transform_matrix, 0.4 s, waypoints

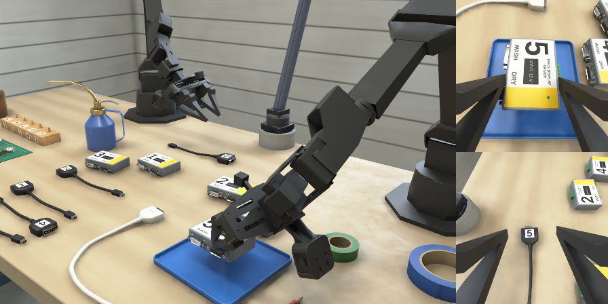R 204 -52 967, -16 70 -69, 97 24 2, 55. L 497 308 916, 0 -66 -75, -100 1 -1, 59. Camera 915 710 1278, -66 -65 -37, -70 71 0
right matrix: -0.177 0.971 -0.161 0.204 0.671 0.239 0.702 -0.052 0.720 0.016 -0.694 0.967; gripper: 0.055
left matrix: -0.017 -1.000 0.000 0.497 -0.748 0.013 -0.663 0.308 0.663 -0.012 -0.748 0.916; gripper: 0.059

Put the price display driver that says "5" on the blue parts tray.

right matrix: -0.176 0.971 -0.161 0.204 0.671 0.238 0.702 -0.052 0.720 0.015 -0.694 0.967
left matrix: -0.008 -1.000 -0.019 0.492 -0.747 0.019 -0.664 0.303 0.664 0.009 -0.747 0.885; gripper: 0.055
